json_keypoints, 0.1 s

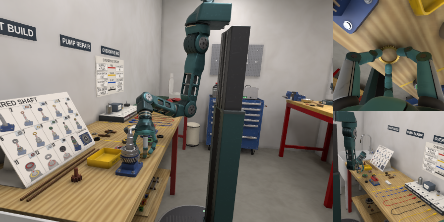R 312 242 18, 0 0 -100, 18 -98 0, 40, tips 0 -25 151, 26 15 151, -26 15 151. Base. Camera 209 1095 381, 1 -98 -19, -100 -2 4
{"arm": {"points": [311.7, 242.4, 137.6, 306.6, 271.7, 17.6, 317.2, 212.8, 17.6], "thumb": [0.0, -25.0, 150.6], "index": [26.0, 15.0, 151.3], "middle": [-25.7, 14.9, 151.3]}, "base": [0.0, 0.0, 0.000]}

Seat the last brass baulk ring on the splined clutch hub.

{"arm": {"points": [310.5, 241.0, 152.5, 308.1, 264.6, 32.8, 316.0, 220.3, 32.3], "thumb": [0.0, -20.0, 149.6], "index": [15.9, 9.0, 148.3], "middle": [-15.8, 8.9, 148.3]}}
